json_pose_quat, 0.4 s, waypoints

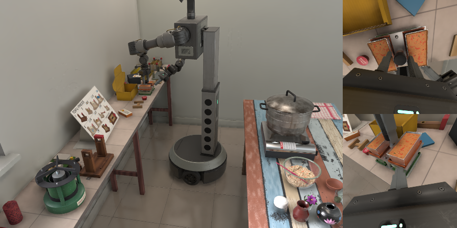R 412 -63 853, 59 64 -50, 73 -68 0, 0. L 474 19 900, 0 0 -100, -29 -96 0, 44. Base. Camera -538 2156 1794, 30 -83 -46, -95 -32 -4
{"right": {"position": [0.412, -0.063, 0.853], "rotation": [0.202, -0.793, -0.347, -0.459], "gripper": 0.000}, "left": {"position": [0.474, 0.019, 0.900], "rotation": [0.001, 0.989, -0.146, 0.002], "gripper": 0.044}, "base": [0.000, 0.000, 0.000]}

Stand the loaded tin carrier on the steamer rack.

{"right": {"position": [0.411, -0.063, 0.852], "rotation": [0.201, -0.795, -0.345, -0.458], "gripper": 0.001}, "left": {"position": [0.473, 0.019, 0.899], "rotation": [0.002, 0.983, 0.184, 0.002]}, "base": [-0.001, 0.000, 0.000]}
